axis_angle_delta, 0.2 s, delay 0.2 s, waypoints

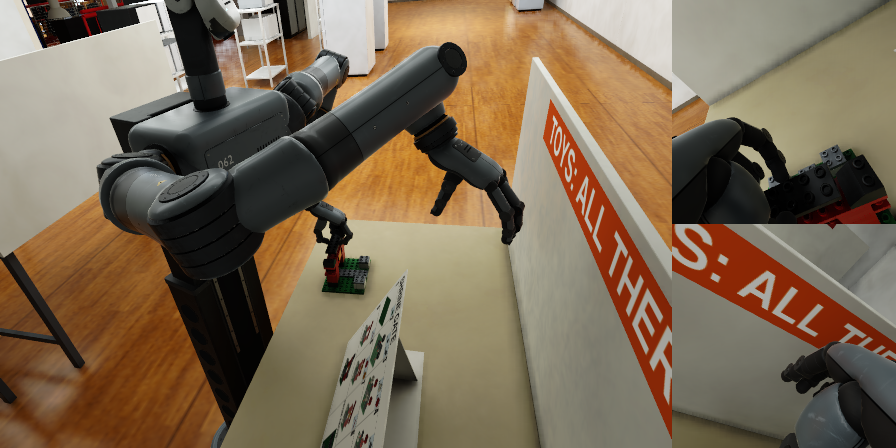R 537 50 1237, 0 0 -100, 100 0 0, 96, tips 17 -13 122, 29 106 123, 6 107 125, -18 107 121. L 82 292 882, 2 -9 -100, -87 -50 3, 14, tips 17 -25 108, 26 -66 108, 6 -45 64, -13 -42 57. Base. Camera 675 -517 1606, -49 68 -55, 84 53 -9

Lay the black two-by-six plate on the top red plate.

right position: 0.0 0.0 0.0
left position: 0.0 0.0 -0.4; rotation: -0.39 0.64 0.66 0.3; gripper: 0.0; thumb: 0.1 -0.5 -0.2; index: -0.1 0.6 -0.2; middle: 0.0 0.0 0.1; ring: 0.0 0.1 0.0
base: 0.0 0.0 0.0
